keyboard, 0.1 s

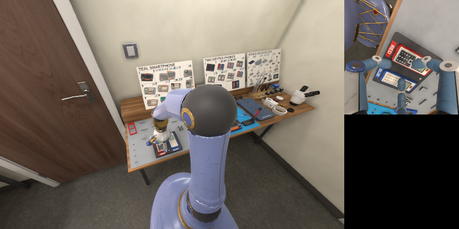R -54 604 374, 0 100 -1, -33 1 94, 47, tips 0 -32 132, 28 16 133, -27 16 132. Base. Camera 648, 0 69 72, 100 0 0

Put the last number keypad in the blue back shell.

> d13 r2 w16 x1
